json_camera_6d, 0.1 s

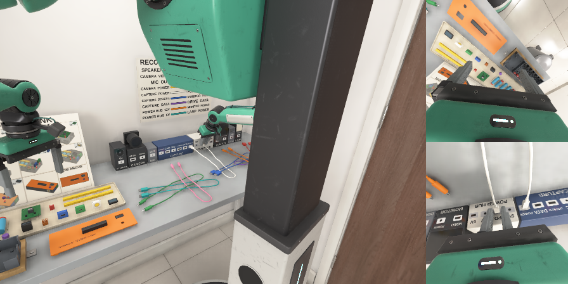R -49 2 1255, -34 63 70, -81 18 -55, 19. L -441 92 590, -5 92 38, -36 34 -87, 110. Base. Camera 548, 5 -92 -39
{"right": {"position": [-0.049, 0.002, 1.255], "rotation": [0.475, 0.757, -0.449, -0.812, 0.182, -0.554], "gripper": 0.019}, "left": {"position": [-0.441, 0.092, 0.590], "rotation": [0.930, 0.187, -0.316, -0.363, 0.340, -0.867], "gripper": 0.110}, "base": [0.000, 0.000, 0.000]}

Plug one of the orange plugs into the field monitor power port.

{"right": {"position": [-0.030, -0.017, 1.243], "rotation": [0.488, 0.753, -0.441, -0.802, 0.189, -0.566], "gripper": 0.019}, "left": {"position": [-0.440, 0.093, 0.589], "rotation": [0.930, 0.188, -0.316, -0.363, 0.341, -0.867], "gripper": 0.110}, "base": [0.000, 0.000, -0.001]}
